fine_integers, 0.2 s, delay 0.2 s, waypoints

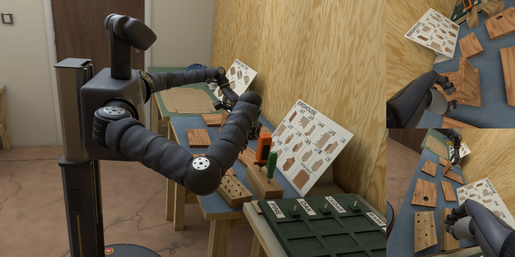R 482 -62 219, 0 0 -100, 25 97 0, 0, tips 15 41 124, 24 53 126, 6 55 125, -10 40 63, -22 40 58. L 498 585 108, 0 0 -100, -71 70 0, 17, tips 15 -31 124, 24 -63 125, 6 -63 125, -10 -40 66, -21 -39 59. Base. Camera 298 -1120 723, 1 92 -39, 100 2 6
48234,-6192,21915,3958,31161,42,0,1483,4079,12417,2408,5253,12576,629,5531,12521,-982,4018,6316,-2173,3974,5753,49847,58491,10767,-12111,28982,-39,1681,1509,-3110,12437,2362,-6282,12542,626,-6299,12483,-968,-4031,6589,-2149,-3918,5927,0,0,0

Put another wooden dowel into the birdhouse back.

48280,-6080,21882,3954,31168,16,0,1562,4441,12310,2413,5072,12502,626,5421,12467,-985,4021,6295,-2149,3979,5751,49751,58695,10745,-12243,28917,-50,1753,1518,-3084,12473,2361,-6289,12541,623,-6235,12494,-977,-4018,6479,-2111,-3929,5791,1268,80,1302
